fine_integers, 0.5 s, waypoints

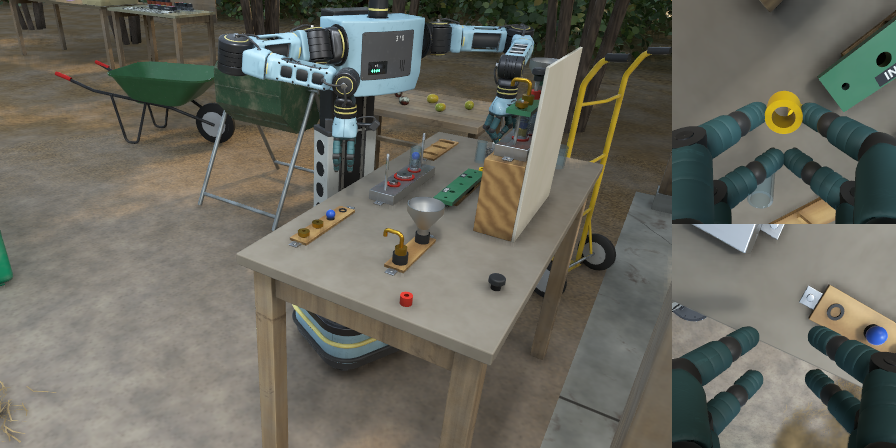R 342 -294 960, 0 1 -100, 81 -59 -1, 33, tips 19 -25 131, 19 25 131, -19 24 131, -19 -24 131. L 401 242 968, 0 1 -100, -25 -97 -1, 20, tips 19 18 130, 19 -18 131, -19 -7 127, -19 7 127. Base. Camera 1504 -1045 1481, -75 47 -46, 52 85 3
34193,-29403,95969,-27930,-14175,-46,3321,1853,-2481,13102,1857,2459,13093,-1857,2422,13113,-1857,-2430,13066,40080,24208,96824,-31062,3927,65,1985,1856,1765,13046,1857,-1840,13086,-1857,-703,12708,-1857,704,12727,0,0,0

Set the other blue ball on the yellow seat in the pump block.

40367,-38835,93740,-29848,-9876,-42,3323,1845,-2512,13119,1857,2500,13108,-1857,2434,13136,-1857,-2461,13101,38808,10927,95842,-26951,16099,79,487,1856,993,12798,1857,-529,12621,-1857,-598,12659,-1857,599,12678,6,2,-4
